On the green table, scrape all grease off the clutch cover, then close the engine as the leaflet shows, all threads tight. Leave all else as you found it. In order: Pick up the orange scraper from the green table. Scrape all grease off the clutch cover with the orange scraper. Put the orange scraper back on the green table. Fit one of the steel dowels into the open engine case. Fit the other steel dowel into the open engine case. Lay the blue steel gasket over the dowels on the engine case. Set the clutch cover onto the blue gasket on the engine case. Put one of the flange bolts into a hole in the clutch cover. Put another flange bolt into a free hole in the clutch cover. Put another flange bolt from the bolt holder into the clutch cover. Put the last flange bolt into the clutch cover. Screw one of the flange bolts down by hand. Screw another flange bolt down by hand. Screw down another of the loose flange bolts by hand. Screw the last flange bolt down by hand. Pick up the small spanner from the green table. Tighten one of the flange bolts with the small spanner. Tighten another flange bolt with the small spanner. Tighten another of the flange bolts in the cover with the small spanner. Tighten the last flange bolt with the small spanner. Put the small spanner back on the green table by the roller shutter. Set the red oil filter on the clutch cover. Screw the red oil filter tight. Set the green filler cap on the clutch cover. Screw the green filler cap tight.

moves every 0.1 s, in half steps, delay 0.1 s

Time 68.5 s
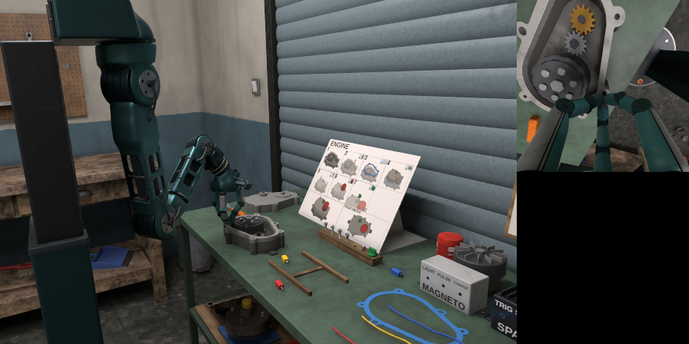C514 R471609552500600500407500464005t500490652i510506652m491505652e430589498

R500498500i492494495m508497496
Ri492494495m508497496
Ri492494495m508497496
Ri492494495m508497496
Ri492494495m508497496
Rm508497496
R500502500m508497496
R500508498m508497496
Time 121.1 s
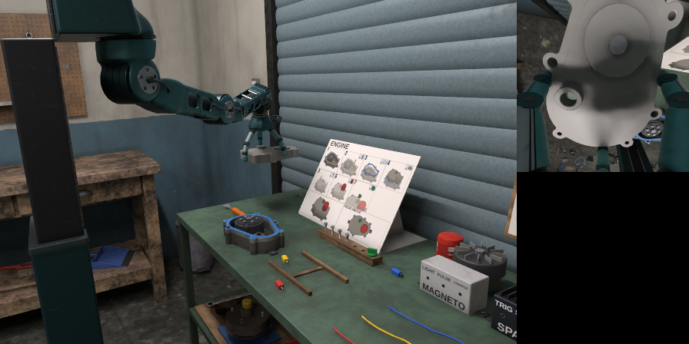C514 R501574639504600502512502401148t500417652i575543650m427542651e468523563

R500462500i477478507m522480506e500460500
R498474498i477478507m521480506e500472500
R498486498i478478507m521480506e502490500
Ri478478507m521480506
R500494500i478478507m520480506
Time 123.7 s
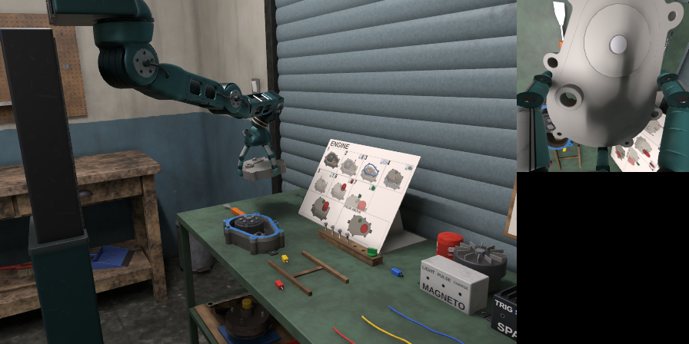C514 R501587615513599508598486511148t500418653i575543650m427542651e473519558

R511514489504444490500i482476506m515480506
R512512491504444490500i482476506m515480505
R514508493503446488500i482476506m515480505
R514506495503446488500i482476506m515480505
R512504495502446490500i482476506m514480506
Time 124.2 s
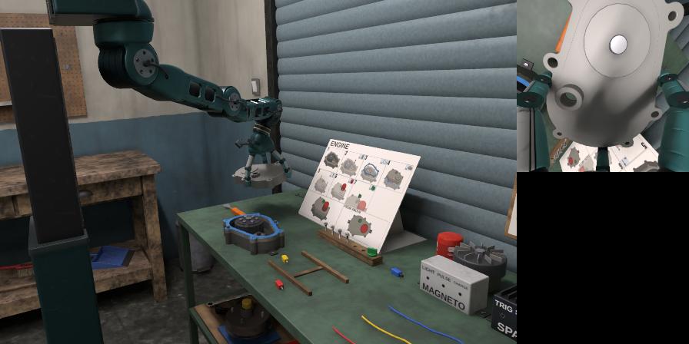C514 R504591613516597517581477554148t500418653i575543650m427542651e472521558

R512502495500444492500i482476506m514480506
R510500492496444492500i483476506m514480506
R508496490494446492500i483476506m514480506
R503498486492446494500i483476506m514480505
R503496484488446497500i483476506m514480505
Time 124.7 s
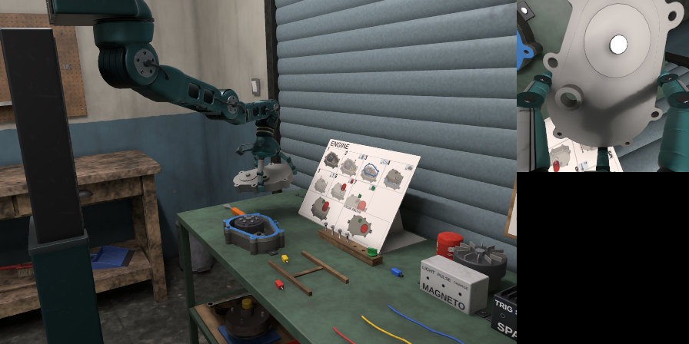C514 R508592611513596523541473587148t500418653i575543650m427542651e471523558

R501498480484446497500i482476506m514480505
R501498480484448497500i483476506m514480505
R499502478482448499500i483476506m514480506
R497504476482448499500i483476506m514480506
R495506472482448499500i482476507m514480506
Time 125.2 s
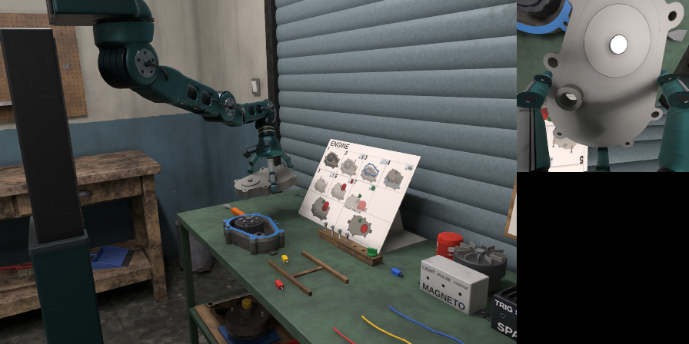C514 R508593606506599515492486599148t500418653i575543650m427542650e469524559

R492508468480448499500i482476507m514480506
R492506464482446499500i482476507m514480506
R488508459484446501500i482476506m514480505
R481508449486446503500i482476507m514480506
R477504441488446503500i482476507m514480506
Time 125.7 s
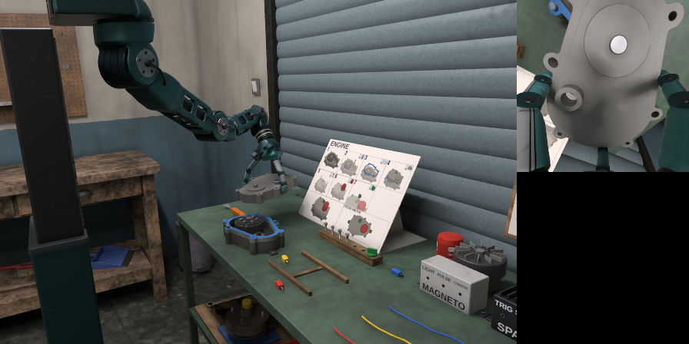C514 R506596596503600500440502580148t500418653i575543650m427542651e460544551

R471502433492446502500i482476507m514480506
R464500428496444502500i482476506m514480505
R460500426498444504500i482476506m514480505
R460500426498444504500i482476506m514480505
R461502432496444502500i482476507m514480506
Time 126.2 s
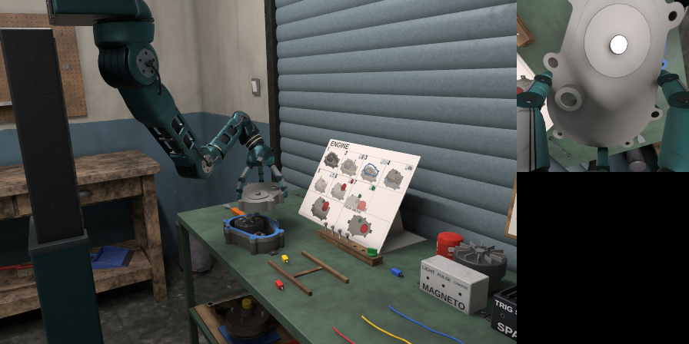C514 R498598579502600496410503544148t500418653i575543650m427542651e451563535

R463504436496444502500i482476507m514480506
R465510444496444502500i482476507m514480506
R470514451498446500500i482476507m514480506
R478518469500460500500i482476507m514480506
R491522486500482500500i482476507m514480506
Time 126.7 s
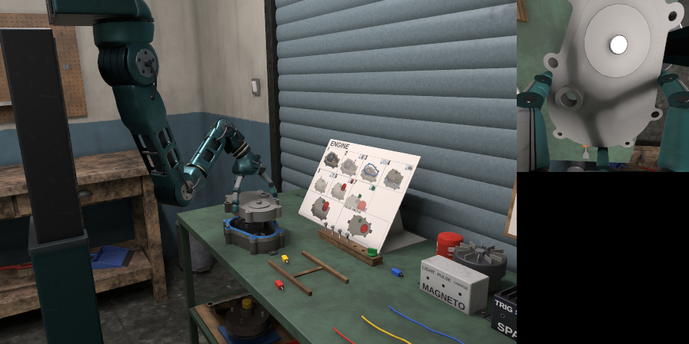C514 R488601563503600496400502492148t500418653i575543650m427542651e440574514

R498518498498498500500i482476506m514480505
R500508500i482476506m514480505
Ri482476506m514480505
Ri482476507m514480506
Ri482476507m514480506
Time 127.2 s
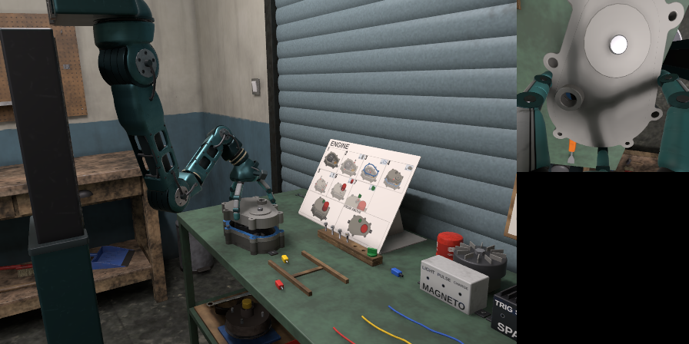C514 R487605562503600496401502485148t500418653i575543650m427542650e438575510

Ri482476507m514480506
Ri482476507m514480506
Ri482476507m514480506
Ri482476507m514480506
R500502500498498498500i482476506m514480505
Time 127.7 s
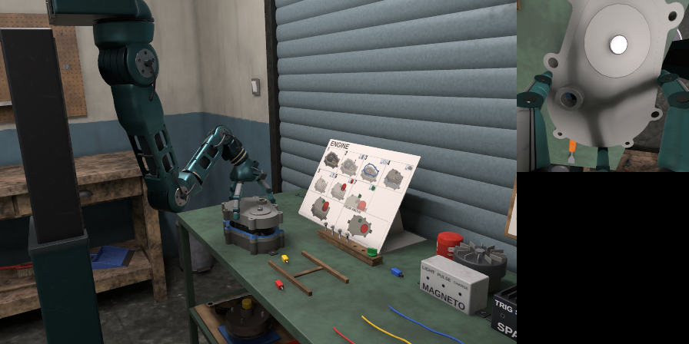C514 R487605562502600496401502485148t500418653i575543650m426542651e438575510

R502510500i482476506m514480505
R502512500498500498500i482476506m514480505
R502512500i482476507m514480506
R500508500i482476507m514480506
Ri482476507m514480506
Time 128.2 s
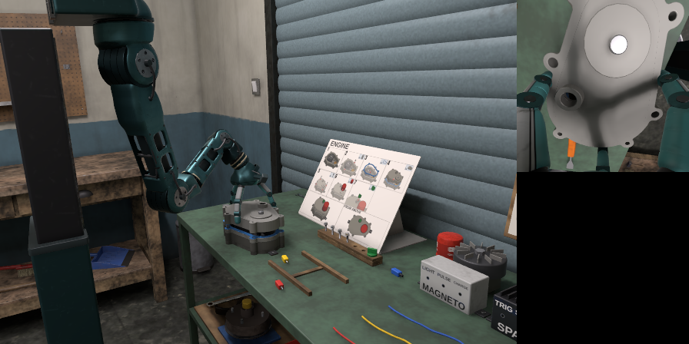C514 R488609562503600495401502485148t500418653i575543650m426542651e437576509

Ri482476507m514480506
Ri482476507m514480506
Ri482476507m514480506
Ri482476506m514480505
R498498498i482476506m514480505
R498500496i482476507m514480506
R498500498i482476507m514480506
R500502500i482476507m514480506
R500506500i482476507m514480506
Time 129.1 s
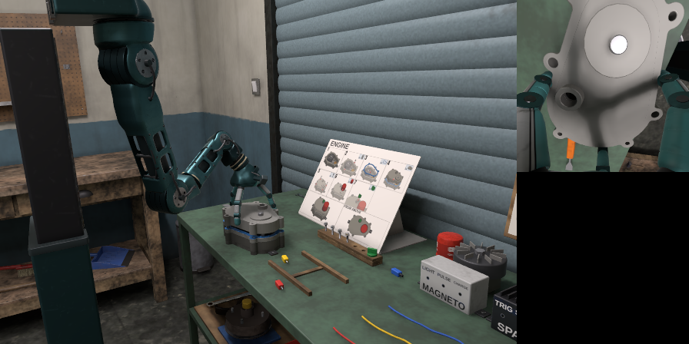C514 R487609561503600495401503484148t500418653i575543650m426542651e437576508

R500508498i482476506m514480505
R500508498i482476506m514480505
R500506500i482476507m514480506
R498504500i482476507m514480506
R498502500i482476507m514480506
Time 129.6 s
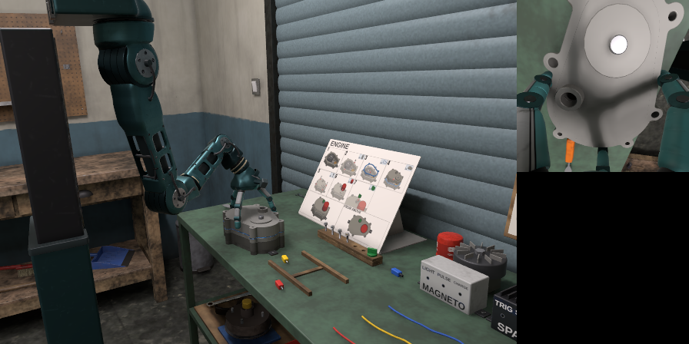C514 R487612561503600495401503485148t500418653i575543650m427542650e436576508

R498504498t500533503i477473507m520477505
Ri476472507m520477505
Ri476472507m520477505
R500496500i476472508m520477506
Ri476472508m520477506
Ri476472508m520477506
R500496500500500498500i475472508m520477506
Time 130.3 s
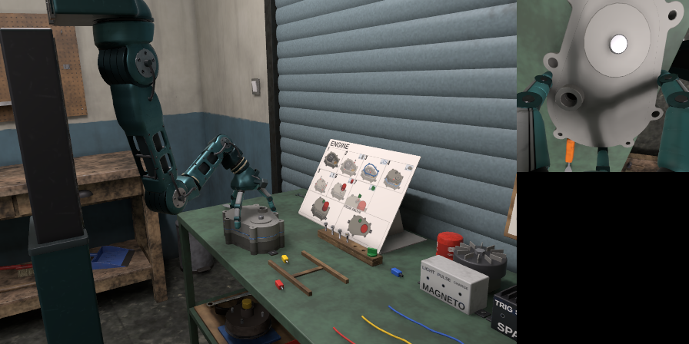C514 R487612562503600495401502485148t500419652i575544650m427542650e436576508

Ri475472508m520477506
R500500500t500519503i485487506m512489504
R500500500500500500500t500502501i499499501m501499501
Rt500499500i501500500m499500500
Rt500499500i501501499m499501500
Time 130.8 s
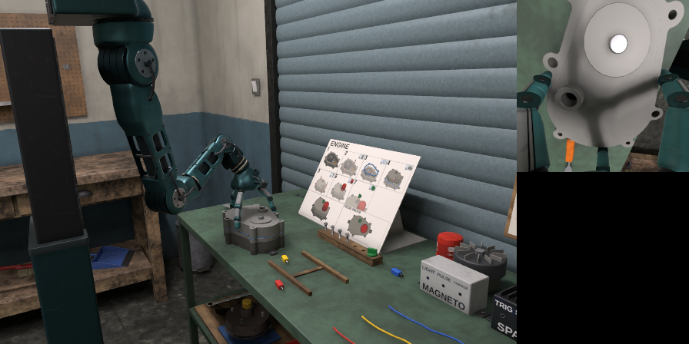C514 R487612562502600495401502485148t500417652i577544649m426543650e437576508

Rt500499501i501500499m499501500
Rt500498500i501501498m498501500
Rt500491496i507504494m492505496
Rt500490494i510506492m493504496
Rt500494496i507504495m496502497
Ri502501500m500500499
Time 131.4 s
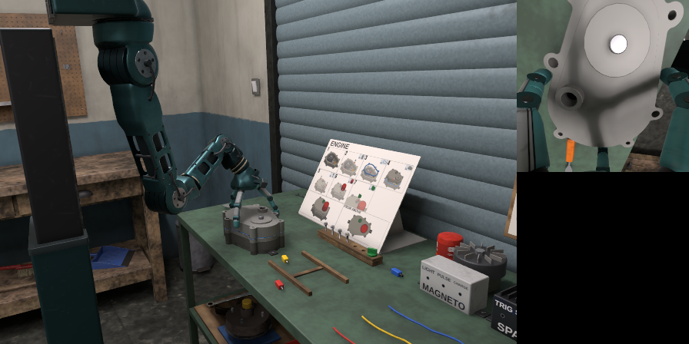C514 R487612562503600495401502485148t500408649i583548644m419547647e436576508

R500490500i498499503m501499501
R498468500i496498504
R498448500i496497504
R500440500i496497503
R500448500
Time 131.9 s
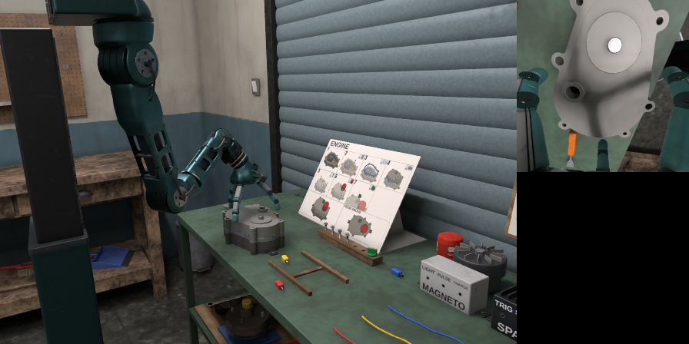C514 R487604561503600495401503485148t500407647i583548646m419547647e438575511

R500474500
R500494500
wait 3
Rm501500500
Rt500503502i498499502m502499502
Rt500506503i495497503m505497503
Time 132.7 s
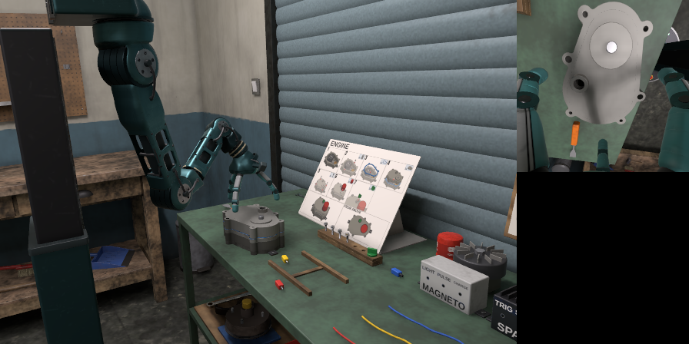C514 R487599561503600495401502485148t500407647i581547648m420546648e439575512

Rt500508504i493496504m506496504
Rt500506504i494496504m506496504
hold
Rm502499501
hold
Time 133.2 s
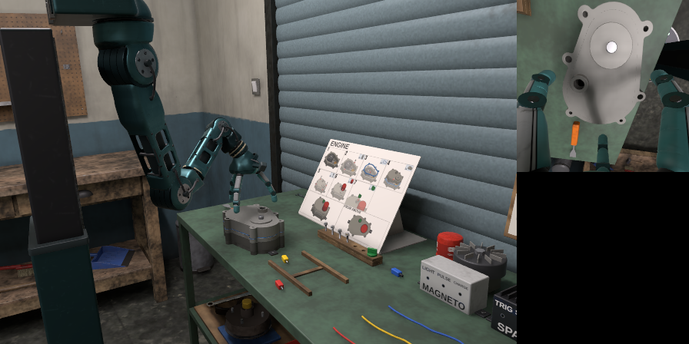C514 R487599561503600495401502485148t500415652i574543652m426542652e439575512

hold
R500482500t500505500i495497500m504498500
R504464500t500511500i491495500m509495500
R520458497500508500500t500511500i490494500m510494500
R540462494502518500500t500509500i491495500m510494500
R563478485502528500500t500506500i491495500m510494500
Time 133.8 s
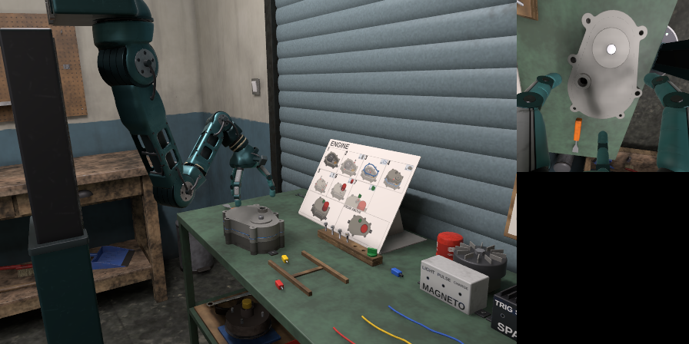C514 R489593561503600495401503487132t500425653i565537653m435537653e441573515

R581498476500532502500t500505500i491495500m510494500
R593510471498532500500t500505500i491495500m510494500
R595514467500530498500t500506500i491495500m510494500
R592516465500528498500t500508500i491495500m510494500
R590518464500528498500t500508500i491495500m510494500
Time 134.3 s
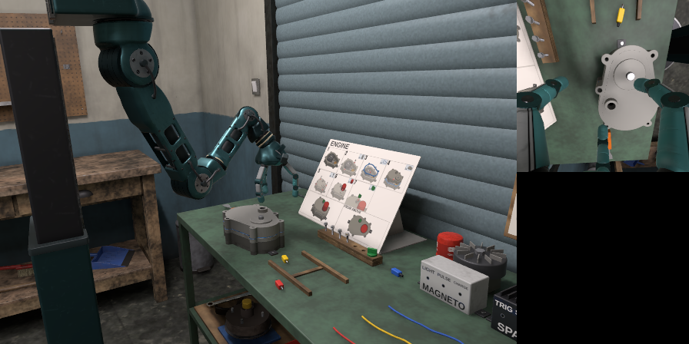C514 R510592555501600495401502514105t500435653i551530653m450529653e453569519

R590520462500526496500t500509500i490494500m510494500
R592520459500522496500t500508500i490494500m510494500
R590522460502520496500t500508500i490494500m511494500
R588522460502520496500t500508500i489494500m511494500
R588524458502518496500t500511500i489494500m511494500
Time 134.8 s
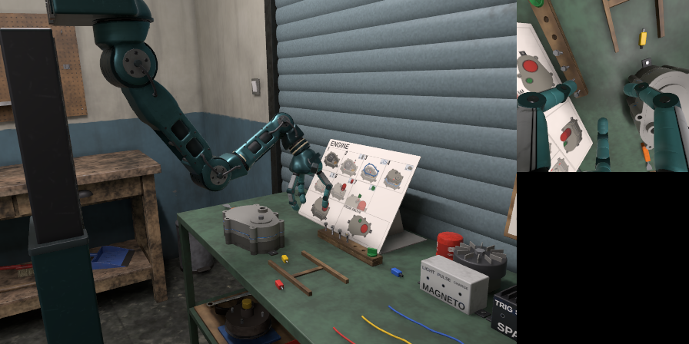C514 R534598544501600495407503537074t500448653i537522653m465520653e466564518

R586524458504518498500t500512500i489493500m511494500
R580526460506516498500t500513499i489493499m511494499
R570528465506514500500t500513499i489494499m505497499
R547528478504510500500t500513500i495497500m505497500
R525526489502506500500t500512500i496498500
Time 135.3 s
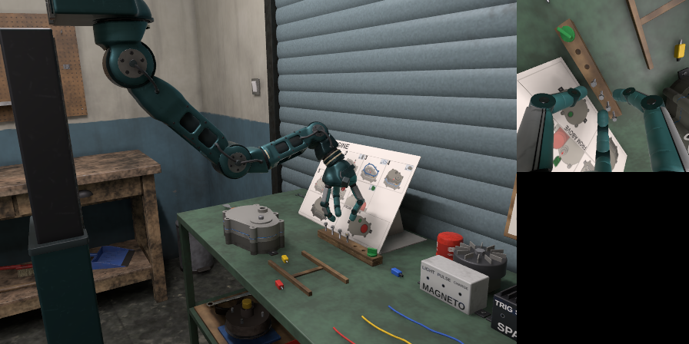C514 R556605533501600499414501551037t500466652i521512652m480511652e481554516

R510516498t500506500i499499500m501500500
Rt500505497i490494496m509495496
Rt500502500i499499500m501499500
Rt500503499i497498499m503498499
Rt500509497i492495495m509495495
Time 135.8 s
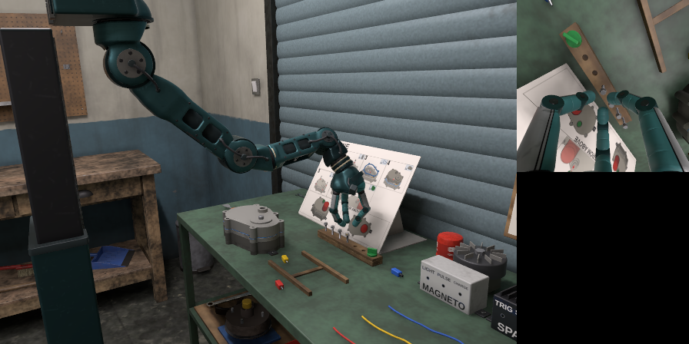C514 R560608532501600499415501553019t500478651i513508651m486508651e484552515

Rt500500501i502501501m498501501
Rt500500501i499500500m501500500
Rt500503499i496498498m504498498
R500502500t500500501i504502502m496502502
R500510500
